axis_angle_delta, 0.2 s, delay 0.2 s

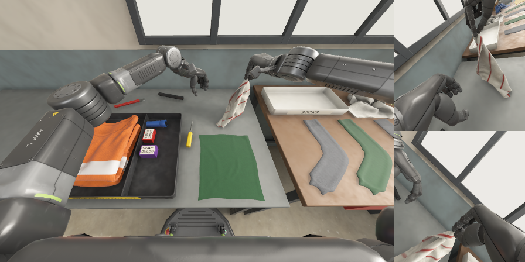R 623 -226 242, 41 5 -91, 88 23 41, 0, tips 15 42 124, 25 49 125, 5 42 122, -10 43 56, -22 42 51. L 638 -18 161, -3 -16 -99, -68 72 -9, 43, tips 15 -19 124, 21 -76 126, 4 -78 125, -13 -78 122, -27 -80 109. Base. Head 0 50. Camera 96 -2 557, 60 0 -80, 0 -100 0

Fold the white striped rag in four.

right position: -2.5 1.7 5.4; rotation: 0.33 -0.80 0.49 4.4; gripper: 0.1; thumb: 0.5 3.2 -1.7; index: -0.8 -1.8 -0.9; middle: -0.1 -1.1 -0.7; ring: 0.0 0.0 0.0; little: 0.1 -0.1 0.1
left position: -2.1 2.5 1.5; rotation: -0.55 0.62 0.56 16.1; gripper: 4.5; thumb: 0.0 0.3 0.0; index: 0.0 -0.1 0.0; middle: 0.0 0.1 0.0; ring: 0.0 0.0 0.0; little: 0.0 0.0 0.0
base: 0.0 0.0 0.0
